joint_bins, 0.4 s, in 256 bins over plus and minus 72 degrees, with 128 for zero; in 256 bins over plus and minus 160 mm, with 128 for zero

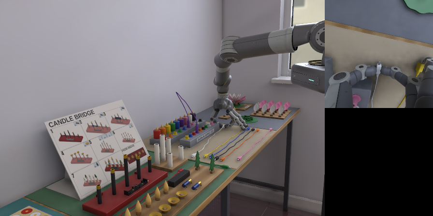R joints 38 95 -60 68 -80 -72 -54, 278 -604 5, -3 2 -100, -86 51 3, 8, tips 0 -18 157, 30 120 161, 0 13 159, -30 120 161. Torso joints 915. Base. Camera 798 1182 570, -9 -97 -23, -99 10 -4

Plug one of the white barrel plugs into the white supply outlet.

122 124 122 128 115 121 162 0 128 129 127 128 121 133 128 126 128 128 121 133 128 128 128 128
